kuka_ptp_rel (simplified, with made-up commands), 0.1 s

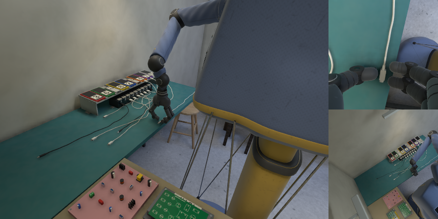R joints 82 33 -126 127 -60 -29 -5, 448 -146 13, 0 0 -100, -100 -7 0, 19, tips 0 -21 159, 15 20 160, -15 20 160. Torso joints 852. Base. Camera -7 686 629, 40 -77 -49, -87 -49 5

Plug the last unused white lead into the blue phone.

PTP_REL {A1 -0.35, A2 -0.11, A3 -0.05, A4 -0.32, A5 0.19, A6 -0.22, A7 -0.22}
GRIP(18.8)
